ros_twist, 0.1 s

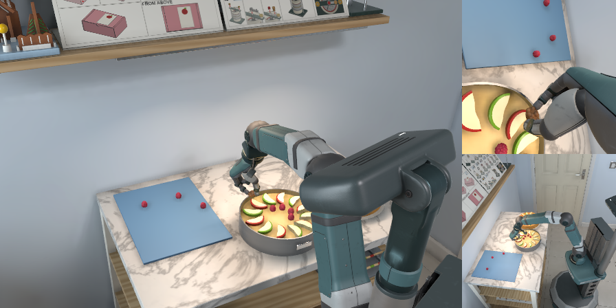R 547 -254 103, -25 -33 -91, 94 14 -30, 10, tips 15 29 124, 16 64 125, 6 44 71. Base. Camera -200 635 894, 59 -63 -50, -72 -69 1

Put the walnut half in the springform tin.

twist: {linear: {x: -0.226, y: -0.049, z: 0.008}, angular: {x: -0.10, y: 0.35, z: 0.37}}
gripper: {position: 0.007}
thumb: {thumb_x: 0.000, thumb_y: 0.000, thumb_z: 0.000}
index: {index_x: 0.000, index_y: 0.000, index_z: 0.000}
middle: {middle_x: 0.000, middle_y: 0.000, middle_z: 0.000}
cmd_vel: {linear: {x: 0.000, y: 0.000}, angular: {z: 0.00}}
